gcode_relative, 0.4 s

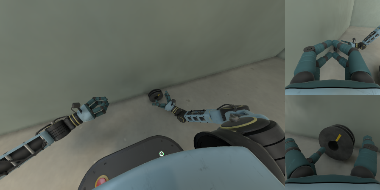R 491 -329 85, 93 37 0, 37 -93 0, 112, tips 18 -92 115, 19 80 125, -19 80 124, -19 -27 131. L 460 48 288, 37 -93 -5, -93 -37 0, 0, tips 19 5 130, 19 -8 130, -19 -7 130, -19 6 130. Base. Head -22 52. Camera 121 -29 711, 57 -23 -79, -38 -93 0

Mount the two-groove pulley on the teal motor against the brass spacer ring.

T1 G91 G1 X19.3 Y-14.4 Z-0.9 A0.0 B0.1 C-1.0 S111.7
T2 G91 G1 X0.0 Y0.0 Z0.0 A0.0 B0.0 C0.0 S0.1
